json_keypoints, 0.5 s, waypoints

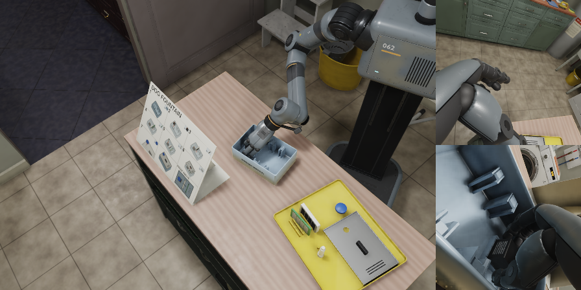R 423 -392 33, -7 -43 -90, 99 -15 0, 47, tips 16 15 124, 26 78 125, 6 78 125, -13 41 63. L 414 309 397, 69 -45 -57, -32 -89 32, 96, tips 17 13 122, 29 -106 123, 6 -107 125, -18 -107 121. Camera 1154 7 1285, -45 -35 -82, -51 86 -9
{"right": {"points": [430.8, -339.4, 140.5, 389.7, -386.4, 32.7, 455.5, -396.7, 32.7], "thumb": [16.5, 15.1, 123.7], "index": [26.4, 78.5, 124.7], "middle": [5.6, 78.1, 124.9], "ring": [-13.2, 40.7, 62.7]}, "left": {"points": [330.8, 362.6, 464.4, 395.5, 257.1, 415.0, 432.3, 360.7, 378.1], "thumb": [16.8, 12.6, 122.0], "index": [29.1, -106.0, 123.5], "middle": [5.6, -106.9, 124.6], "ring": [-18.0, -107.0, 121.0]}}

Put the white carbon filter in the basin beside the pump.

{"right": {"points": [441.9, -323.3, 207.6, 408.4, -363.0, 96.0, 462.3, -372.9, 96.8], "thumb": [16.5, 23.1, 123.7], "index": [25.4, 71.4, 124.7], "middle": [5.6, 70.1, 124.9], "ring": [-13.3, 40.1, 66.2]}, "left": {"points": [330.7, 362.6, 464.4, 395.5, 257.2, 414.9, 432.2, 360.9, 378.0]}}
